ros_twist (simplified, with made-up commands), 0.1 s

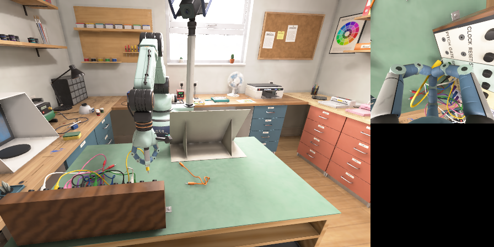R 585 -60 949, 3 -1 -100, 65 -76 3, 2, tips 0 -9 132, 6 3 130, -8 7 132. Base. Camera 1140 12 1339, -92 13 -38, 13 99 1

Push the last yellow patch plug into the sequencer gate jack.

twist: {linear: {x: 0.032, y: -0.001, z: -0.100}, angular: {x: 0.06, y: 0.01, z: -0.25}}
gripper: {position: 0.000}
thumb: {thumb_x: 0.000, thumb_y: 0.000, thumb_z: 0.000}
index: {index_x: 0.000, index_y: 0.000, index_z: 0.000}
middle: {middle_x: 0.000, middle_y: 0.000, middle_z: 0.000}
cmd_vel: {linear: {x: 0.000, y: 0.000}, angular: {z: 0.00}}
